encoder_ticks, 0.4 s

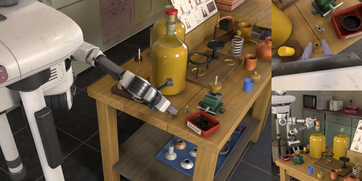R joints -53 91 105 140 -34 -72 95, 680 -121 29, 67 -17 -72, -25 -97 -1, 32. Torso joints 482. Base. Camera -134 -722 802, 59 58 -56, 70 -72 -1
1440,3079,3240,3645,1656,1233,3134,32,482,0,0,2048

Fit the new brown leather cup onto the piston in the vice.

1437,3091,3219,3652,1636,1229,3136,32,483,0,0,2048
